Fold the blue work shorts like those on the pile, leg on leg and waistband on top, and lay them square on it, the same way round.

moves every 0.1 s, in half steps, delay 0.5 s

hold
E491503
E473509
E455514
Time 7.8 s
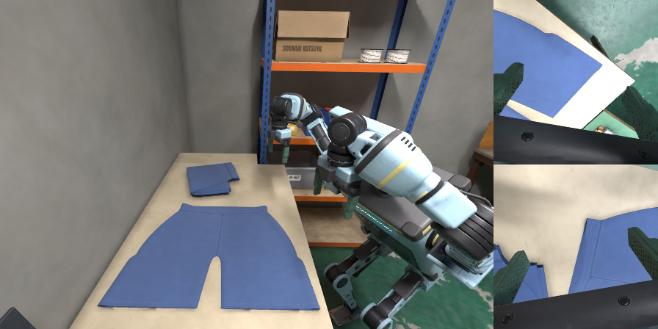C527 R533612486500600500540500408110e578580544 L558602386500600500541500409110e610583343

E452515
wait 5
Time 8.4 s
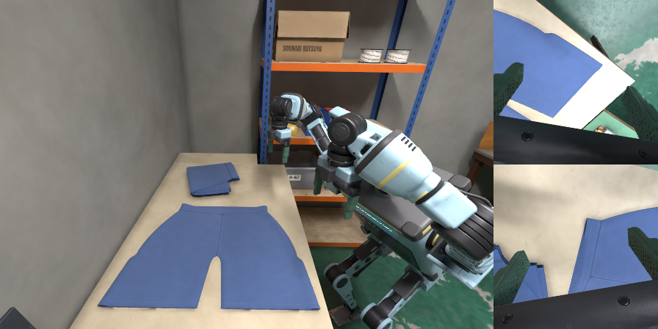C527 R533612486500600500540500408110e578580544 L558602386500600500541500409110e610583343

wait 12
R500498500 L500498500
R502490500e504490500 L502490500e502490502
R502476500e506474500 L504476502e504476504
R502464502e508458500 L504462502e506464504
R502454502500500502500e510450498 L502454500500500502500e508456508
R500446500e508450494 L500446500e507454512
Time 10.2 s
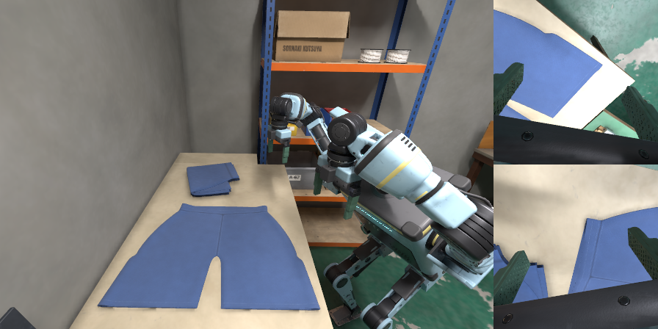C527 R533611486500600500540500408110e578579544 L558602386500600500541500409110e610583343

R500452500e506454496 L500452500e505456512
R500460500e506456498 L498460500e506458508
R500462500e504456498 L498462500e506460508
R500460498e504456496 L500460500e506460508
R500460500e504458496 L500460500e506460508
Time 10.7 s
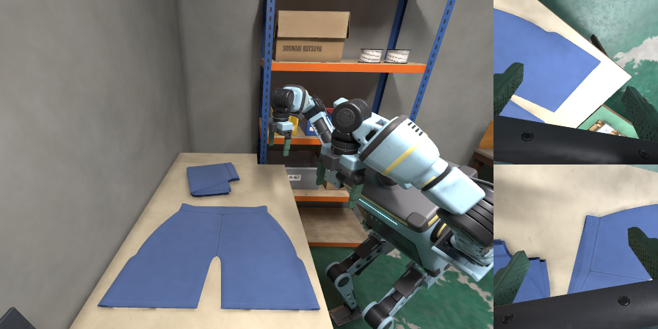C527 R533601486499600500540501408110e581569544 L559591387499600499541500409110e612573345

R498460500e504460498 L498462500e504462508
R498462500e502460498 L498462500e504462506
R498462500e502458498 L500462500e506460506
R500460500e504458496 L500460500e506458508
R500460498e502460496 L500460500e504460508
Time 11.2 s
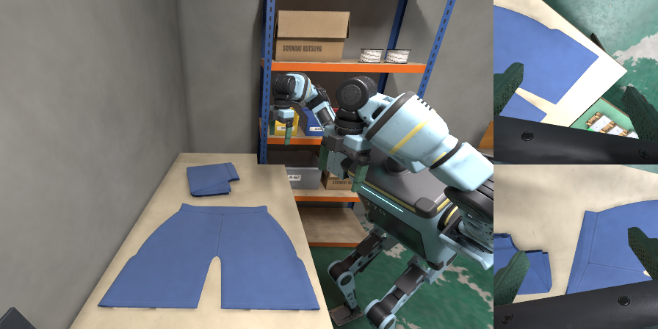C527 R534589486499600500540501408110e582557543 L558579386499600499541500409110e614562348

R500462498e500460496 L498464498e504462506
R498472500500500498500e500462500 L498472498e504464502
R498484500e498472502 L498482500500500498500e502474500
R498494500 L498494500
hold
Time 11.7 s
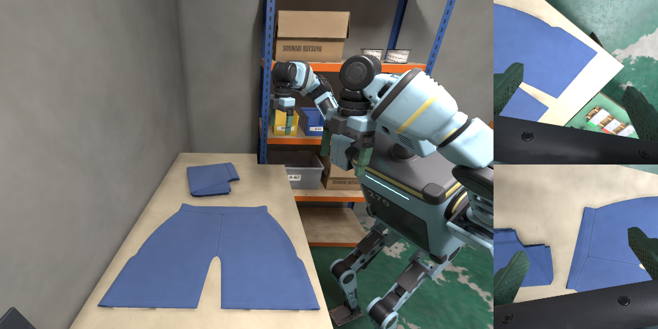C527 R533578486499600500540501408110e583545542 L558568387499600499541500409110e615551350

R500500500
hold
hold
L500500500
L496504494500496500500
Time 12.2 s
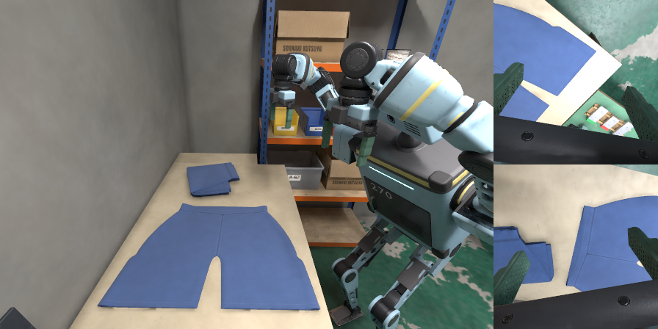C527 R533575486500600500540500408110e582540542 L558565386500600500541499409110e615546350

L491512484502486500500
L485522469502474502500
L480536455502462502500
L474548445502452502500e498532460
L471558433502444500500
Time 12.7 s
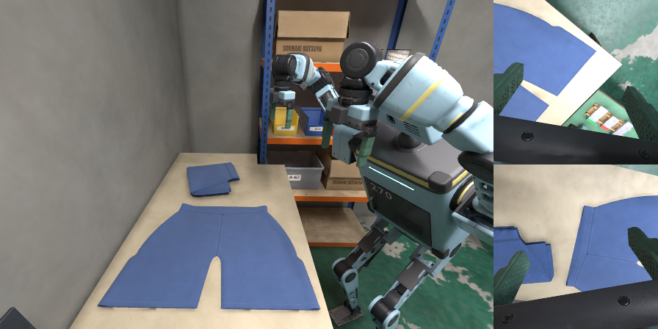C527 R533574486500600500540500408110e582540542 L557565386500600499542499409110e615546350

L471568425504438500500
L475580419502432500500e506546446
L480586415502430500500e508552444
L484590415502430500500e512554444
L490592417500430498500
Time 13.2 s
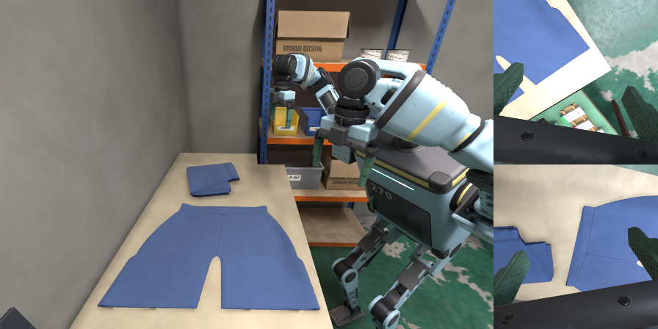C527 R533574486500600500540500408110e582540542 L552576373499600501573502431110e615552341

L497592422500434498500
L503586430498440498500
L507576440498448498500
L508564452498456498500e513538473
L508548462498466498500
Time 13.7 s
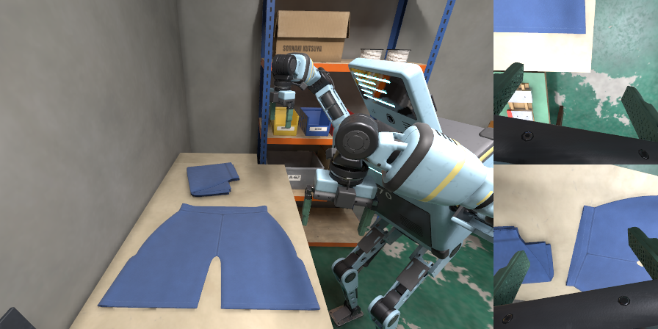C527 R533574486500600500540500408110e583540542 L547600350498600502600502491110e618566326

L507532474500478500500
L505516488500490500500
hold
hold
L500500500500500500500
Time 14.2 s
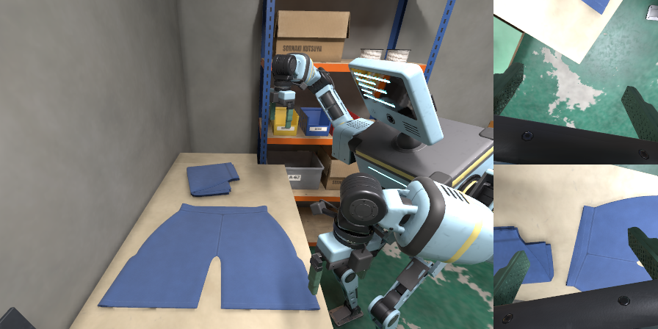C527 R533574486500600500540500408110e582540542 L548620334500600500593500538110e622576318

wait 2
R500500502
R498498504498498502500
R496498508494498504500e507504512
R493498512492496504500e511506516
R493498516490494504500e511508520
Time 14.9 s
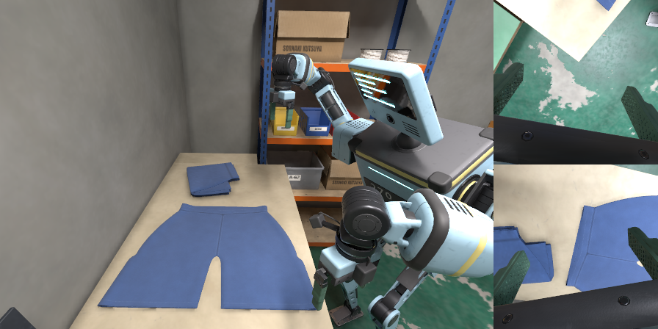C527 R533574486500600500540500408110e582540542 L549622334500600500591500541110e623577317

R491496518486494505500e515512527
R489496520484492509500e517516531
R489496524484490511500e519522533
R487498525482488511500e519526535
R485498525479486513500e520528539
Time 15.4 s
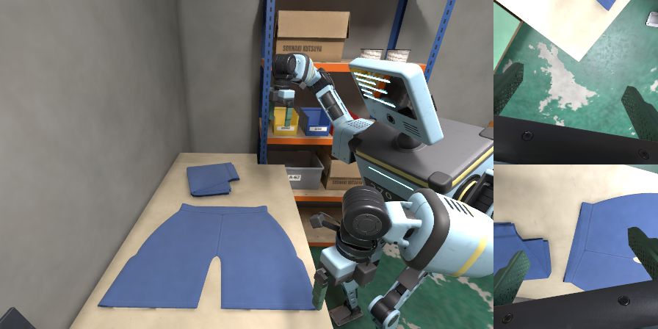C527 R532574488497600494543496410110e584541545 L549622334500600500591500540110e623577317

R483498525477486517500e520532541
R483498525477484519500e518540541
R481500523475482521500e516546541 L500500500
R479500521475480523500e514548541
R477500517475478525500e512552539
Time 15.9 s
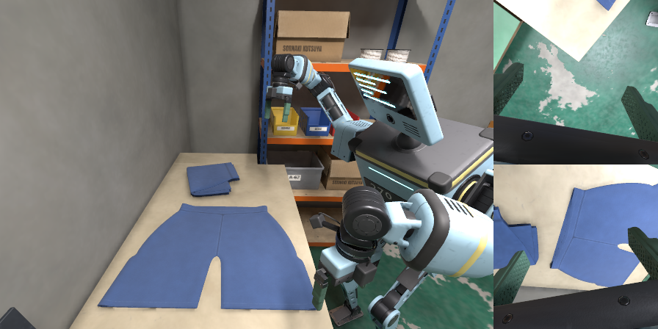C527 R528573495489596476553486416110e589547555 L549622334500600500591500540110e623577317

R476502511473478527500e507558534
R476506507473480529500e503566532
R476512501473482525500e497566528
R480524495473486513500e483572521
R485546487474494495500
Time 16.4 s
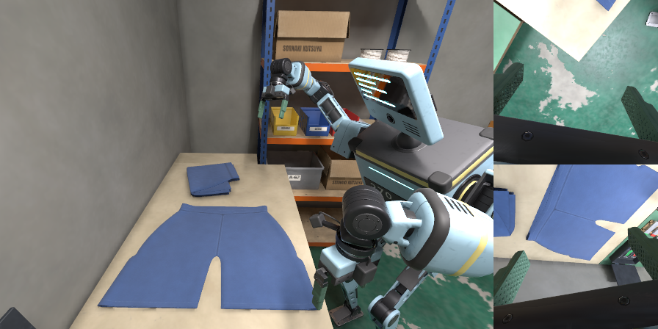C527 R522573501475582449572481434110e594560566 L549621334500600500591500540110e623577317

R489568478477502475500e472576509
R497580466480504459500e466570501
R508582454484504451500e456566492
R515580441490500450500e451564484
R519576431494498450500e447560476
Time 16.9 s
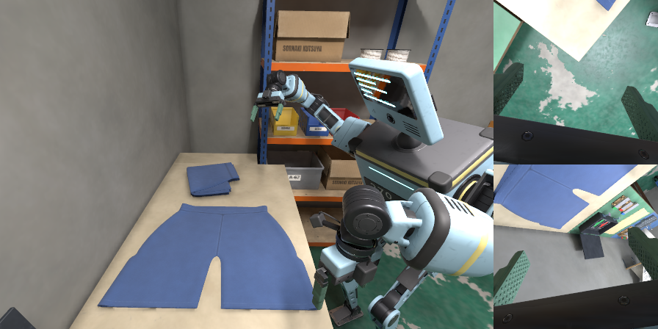C527 R517579500473565428582476448110e591580573 L549621334500600500591500540110e623577317

R525574425498494452500e443554472
R529566421504490456500e443544466
R532558417510488462500e438534455
R533556419513484469500e440528451
R533554421517480477500e438516445
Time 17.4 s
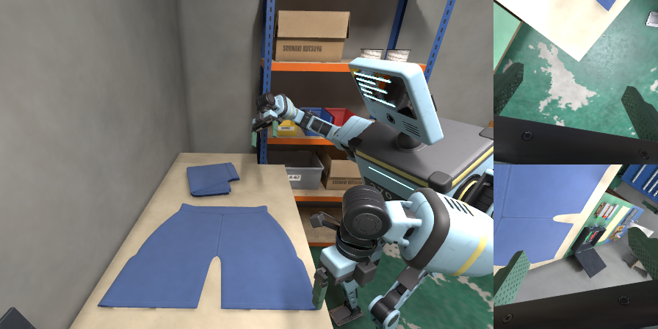C527 R520602484502560420558434452110e579598570 L549621334500600500591500540110e623577317

R525548425518474491500e437508437
R511542430516466509500e435500427
R495536434511456526500e441488427
R483530439508450538500e443478422
R476522447508448544500e453472426
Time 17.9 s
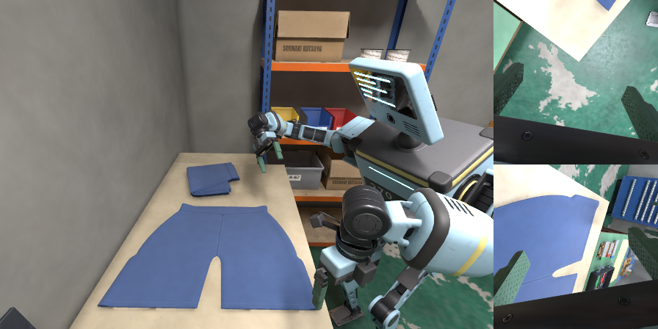C527 R528617465530563428544424452110e562606557 L549621334500600500591500540110e623577317

R474514455508448542500e461466428
R474510461510450540500e467462431
R471506465510454538500e475456437
R471500469513456535500e481454439
R473494475515458533500e484456441
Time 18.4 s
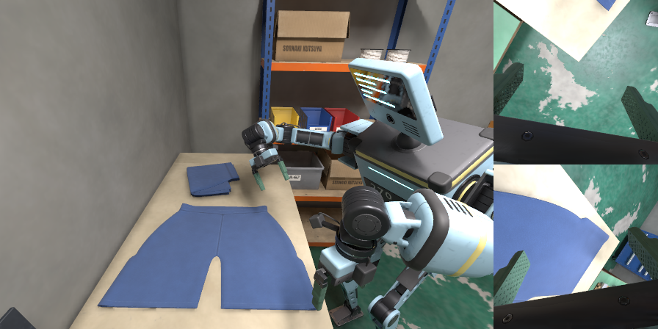C527 R526626447537579451577445469110e546603536 L549621333500600500591500540110e623577317

R475494481515462531500e488462447
R475490483515466527500e496460456
R477486487515468525500e498458458
R478486489515472521500e500468462
R480484491513478519500e501470468
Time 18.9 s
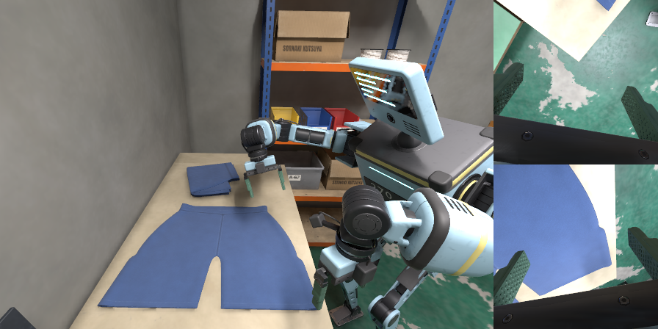C527 R519627438524594475597477505110e540591519 L549622334500600500591500540110e623577317

R484488493511482514500e501478474
R486488495509484512500e503478480
R490492498508488508500
R492492498506492506500
R496496500504496504500
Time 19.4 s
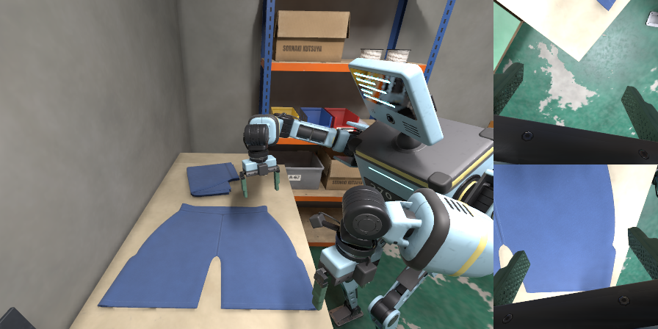C527 R512623434506600494594496533110e539582508 L549621333500600500591500540110e623577317

hold
R500500500
hold
hold
E501503
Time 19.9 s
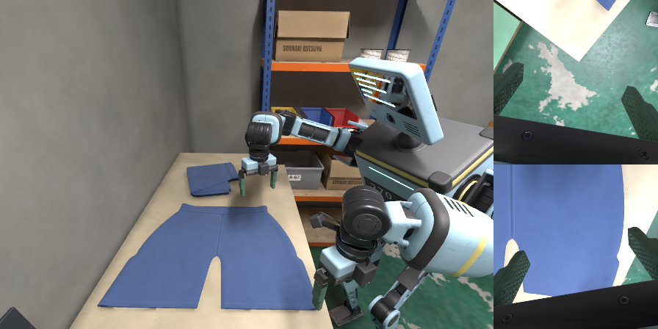C527 R510621434500600500591500541110e539578504 L549622334500600500591500540110e623577317

E506521
E515551
E524582
E530601
E529600
E523578
hold
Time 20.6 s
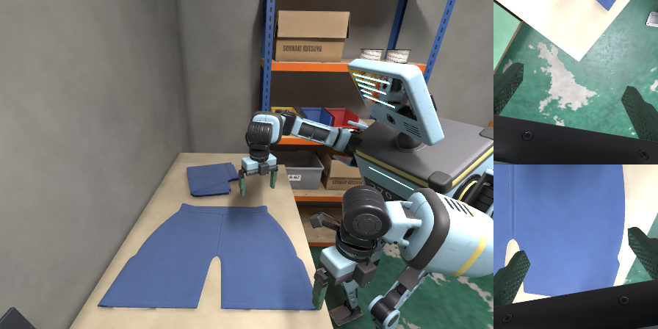C527 R510621434500600500591500541110e539578504 L549621334500600500591500540110e623577317

hold
hold
hold
hold
hold
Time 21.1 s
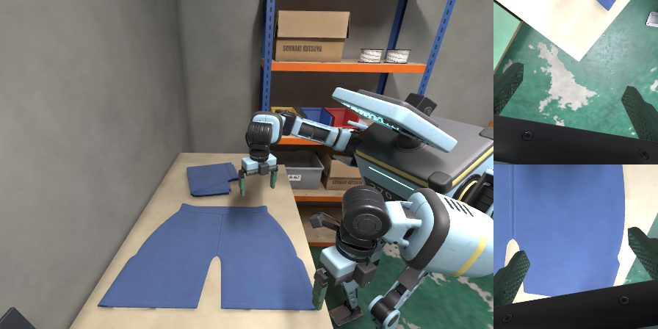C527 R510621434500600500591500541110e539578504 L549621334500600500591500540110e623577317

hold
E506496
E526480
E554457
E576438
E578436
E558452
hold
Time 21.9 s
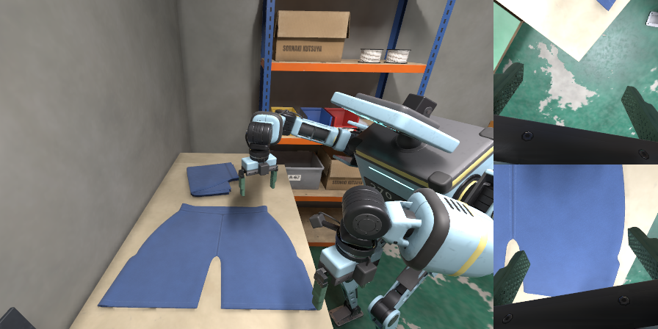C527 R510621434500600500591500541110e539578504 L549621334500600500591500540110e623577317

hold
hold
hold
hold
hold
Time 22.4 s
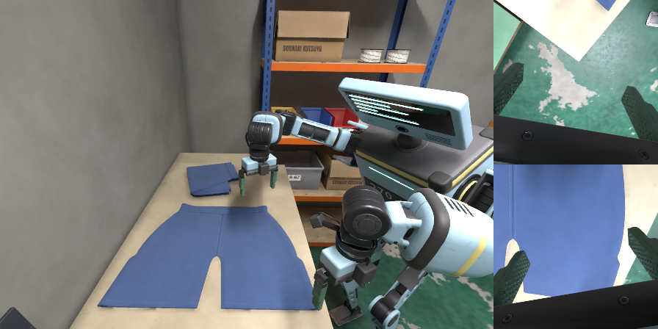C527 R510621434500600500591500541110e539578504 L549621334500600500591500540110e623577317

hold
B503501496
B511503487
B522506476
B533509465
B542511455
B550513447
B556514440
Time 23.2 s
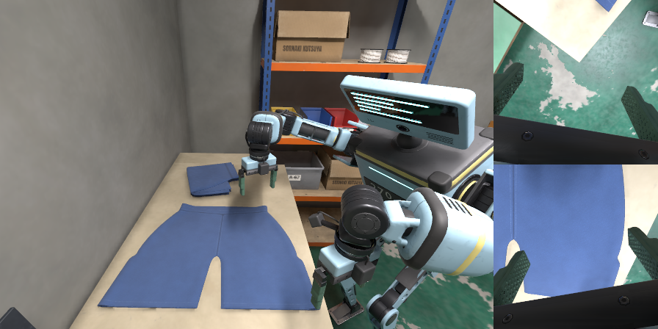C527 R509621435500600500592500539110e539578505 L546621335500600500592500539110e620577316

B560515434
B563515431
B564515430
B564515431
B562514433
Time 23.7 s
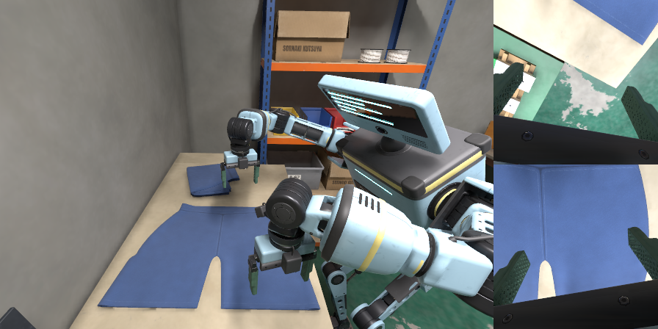C527 R486621450500600500598500520110e531578511 L502621344500600500598500519110e577577311

B557513437
B551512444
B544511452
B535510461
B526508471
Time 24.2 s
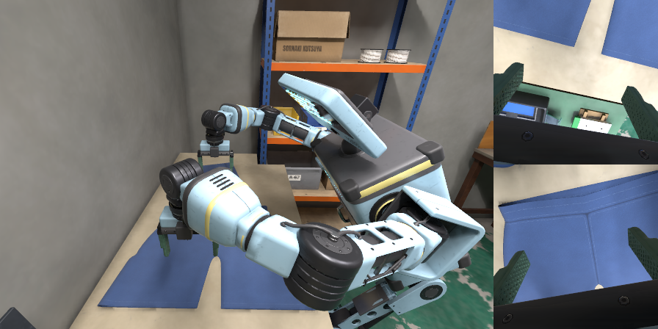C527 R463622477500600500600500493110e523578524 L451622370500600500600500493110e515577319

B516505483
B506501493
hold
hold
hold
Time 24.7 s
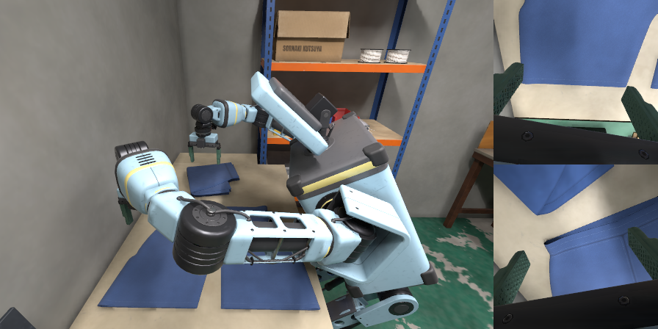C527 R453622494500600500598500479110e519578533 L426622390500600500598500479110e477577332

hold
hold
hold
R500500498500500500489 L500500498500500500489
R492510490500498500500 L491508488500498500500
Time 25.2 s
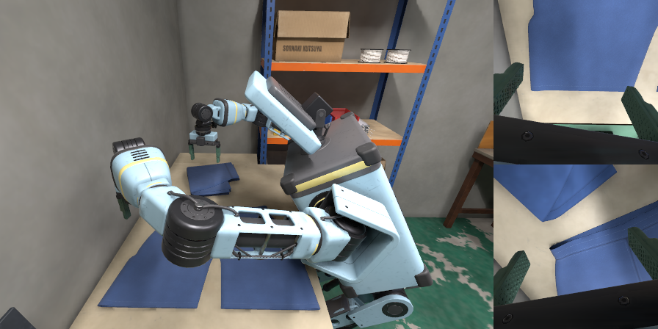C527 R454621495500600500597500478110e519578534 L425621392500600500597500478110e474577334

R483518481500496500484 L481518477500496500486
R479526473500494500500 L474524469500494500500
R476530471500494500489 L472528465500494500490
R474534469500494500500 L472532465500494500500
R472538469500492500489 L470536463500492500489
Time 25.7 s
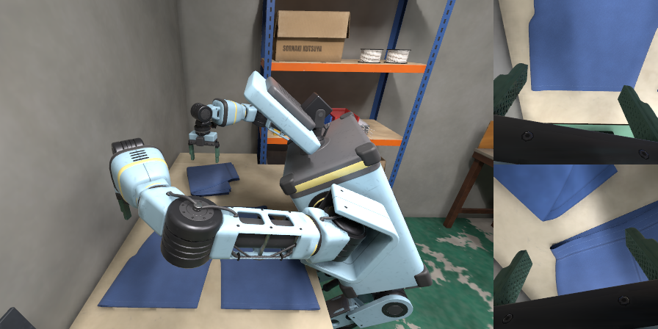C527 R453622495500600500598500478099e518578533 L424622391500600500598500478099e474577333

R470542467500492500500 L468542462500492500500
R472546467500492500490 L468546462500492500490
R474550467500490502500e478520471 L470550463500490502500
R476552471500490502494e481518473 L472552465500490502494
R477554473500492500500 L476554467500490500500
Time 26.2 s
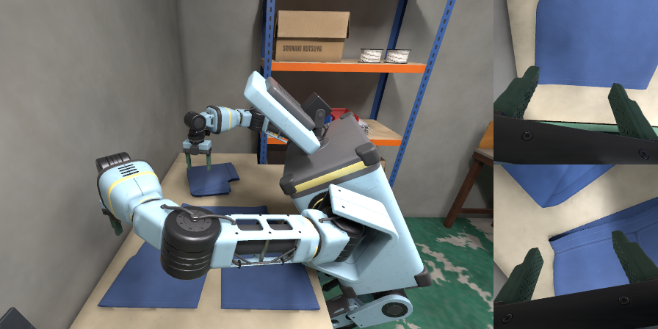C527 R446631487500600500599500484066e512583526 L416630382500600500599500484066e474582331

R479556475500490500500 L478556469500490500500
R483554477498490500500 L481554475500492500500
R487554481498492500500 L483554479500492502500
R489552485500494502500 L487552483498492502500
R491548484500496502500 L489550485
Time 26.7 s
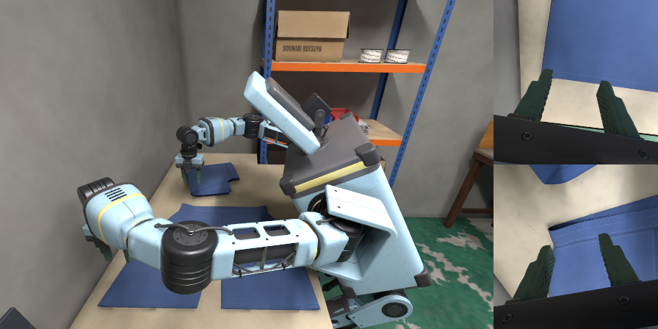C527 R439645479500600500600500493050e505589517 L409644372500600500600500493050e473589329

R491546488500498500500 L491548490500498500500e498516506
R494544492 L495546490
R496540494 L496540494
R498532496 L498536494
R498518498 L498520498
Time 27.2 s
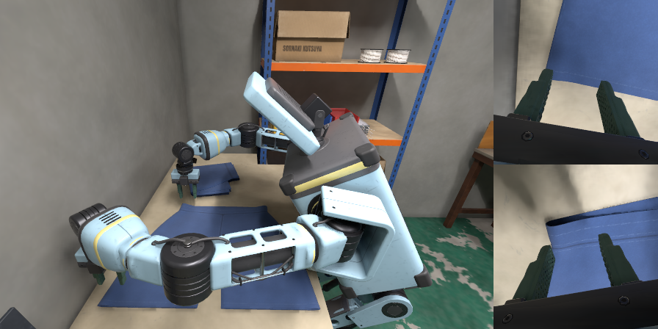C527 R435660473500600500600500500050e502597512 L404660366500600500600500500050e472597330

hold
hold
hold
R500500500 L500500500
R500504500 L500504500
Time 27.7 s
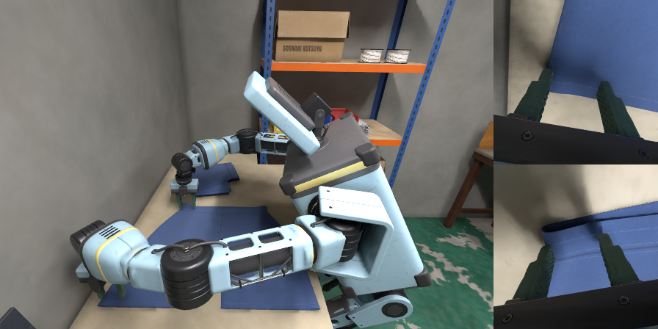C527 R434668472500600500600500500050e501603509 L403669364500600500600500500050e472601331

R500506500 L500506500
R500506500 L500508500
R500506500 L500506500
R500506500 L500506500
R500506498 L500506500
R500506498 L500508500
R500508500 L500508500
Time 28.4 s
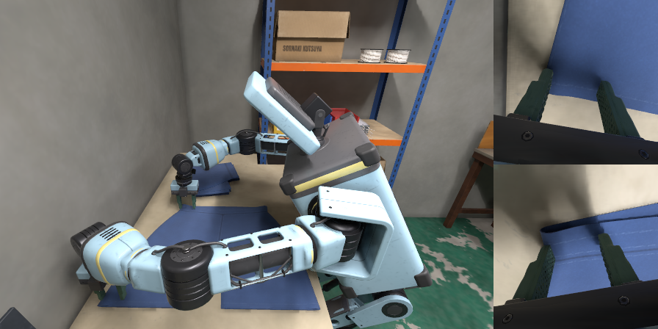C527 R434669472500600500600500500050e501603509 L403669364500600500600500500050e472601331

R500508500 L500506500
R500506500 L500506500
R500508500 L500508500
R500508500500500500495 L500508500500500500495
R500506500
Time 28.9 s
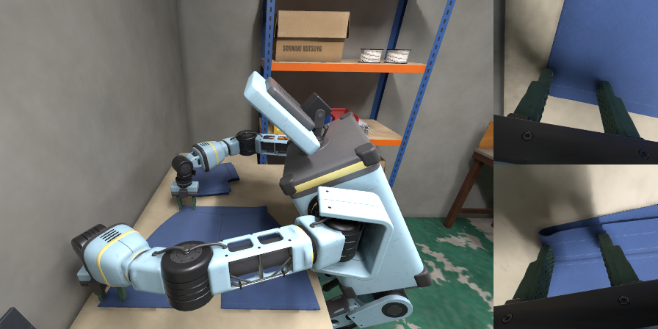C527 R434671472500600500600500500050e501604509 L403671364500600500600500500050e472602331

hold
R500508500
R500508500500500500495 L500508500500500500495
hold
R500508500500500500497 L498508500500500500497
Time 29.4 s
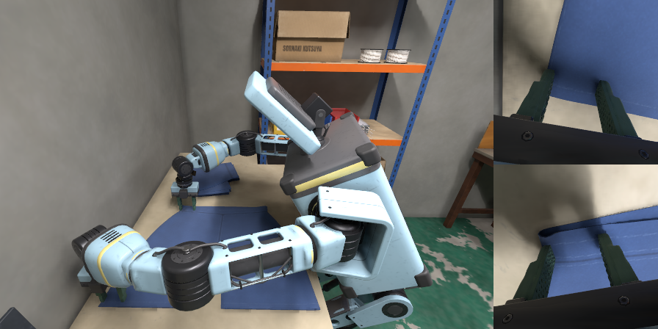C527 R434671472500600500600500500045e501604509 L404672364500600500600500500045e472602332

hold
R498506502500500498497 L500508498500500500497
hold
R498508500500500500500
hold
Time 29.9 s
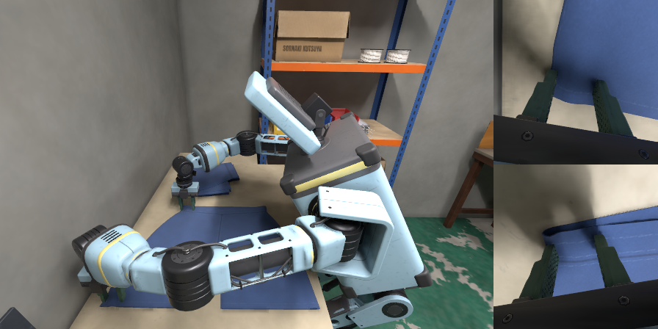C527 R434671472499600500600501500038e501604509 L404672364500600500600500500038e471602332

R500508502500500500495 L498508498500500500495
hold
R500508502500500500497
hold
R498508502502500500497 L500508498498500500494
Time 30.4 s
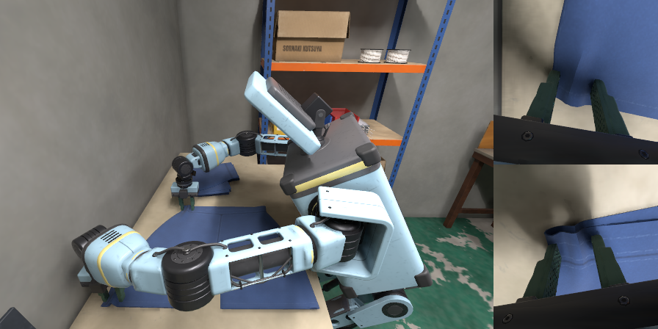C527 R434671472500600500600500500036e501605508 L404672364500600500600500500035e472602331

hold
R500508502500500500497
hold
R500508502500500498497 L498508498500500500495
hold
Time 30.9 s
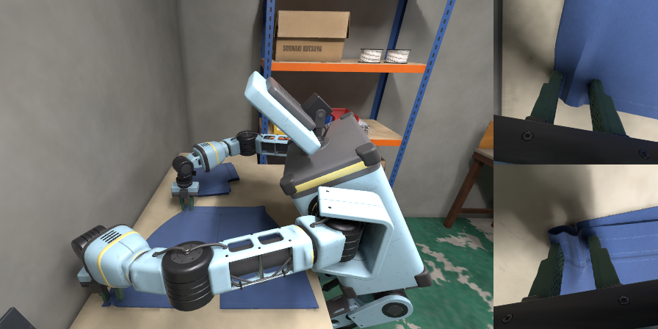C527 R434671472500600500600500500026e501604509 L404672364500600500600500500025e472602332

R498508502500500500497
hold
R500510502502500500496 L498508498500500500494
hold
R500508502
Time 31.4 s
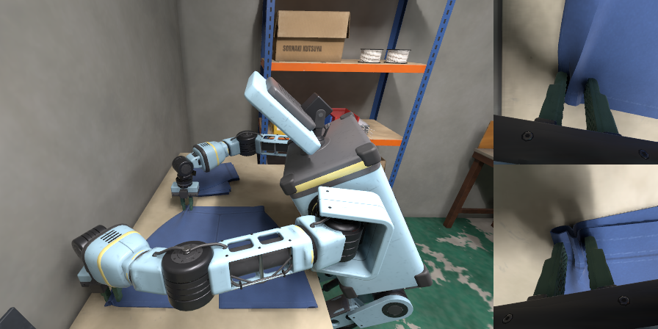C527 R434671472500600500600500500022e501605508 L404672364500600500600500500021e471602332

hold
R498508502500500500494 L500510498498500500495
L500508498
hold
hold
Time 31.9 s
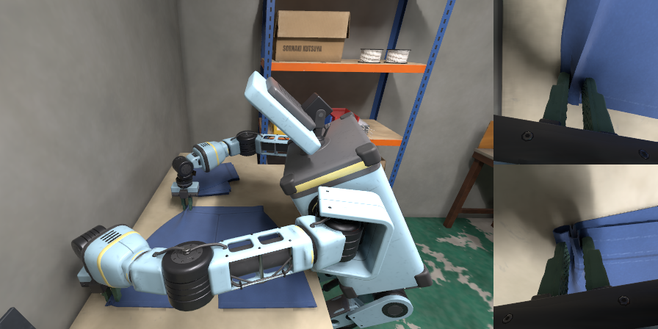C527 R434671472500600500600500501016e501604509 L404672364500600501600500500016e471603332

R500508502500500498496 L498508498500500500495
hold
R500510502
hold
R500508502500502500495 L500510498498500500495
R500510502500502500495
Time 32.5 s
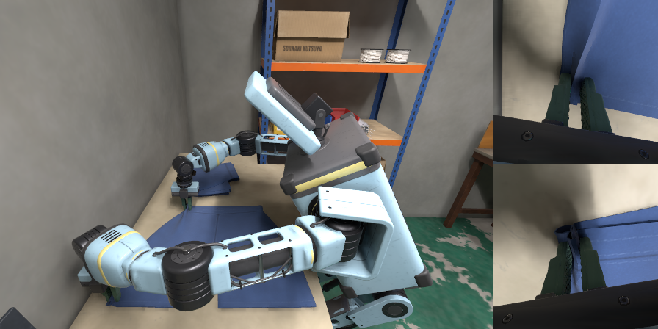C527 R434671472500600500600500501009e501604509 L404671365500600500600500500010e472602332

R500510504502500498500
L500508496
hold
L498508498500500500490
hold
